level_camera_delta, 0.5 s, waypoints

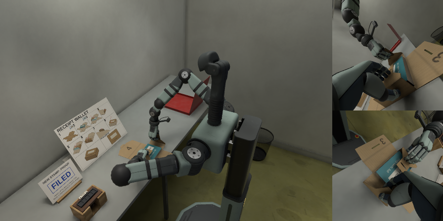R -86 991 1158, 19 89 42, -42 46 -78, 2, tips 13 29 104, 18 43 104, 4 43 104, -11 43 103. L -151 1016 997, 9 89 46, -17 46 -87, 43, tips 13 -11 104, 18 -67 105, 4 -67 105, -10 -68 102. Base. Camera 1061, -2 56 83, 100 3 0

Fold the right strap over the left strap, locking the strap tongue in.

R506486512477501512534t500484500i500520501m500520500r500520500 L499500499501500499499t500501500i500500500m499500500r500500500 B500500500
